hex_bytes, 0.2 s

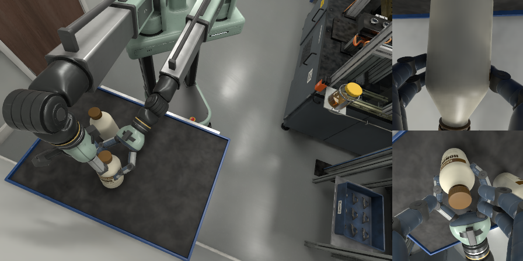R -212 524 146, 0 100 0, -64 0 77, 50, tips 0 -34 145, 12 33 146, -12 33 146. L -213 626 142, -57 29 -77, 80 0 -60, 61, tips 0 40 145, 12 -40 146, -12 -37 147. Camera 1705, 9 91 41, 100 -10 0

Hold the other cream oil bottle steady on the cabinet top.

80080080080080080099780080080080080080080080080084D7FB7FC800800800A24800800800800800800800800800
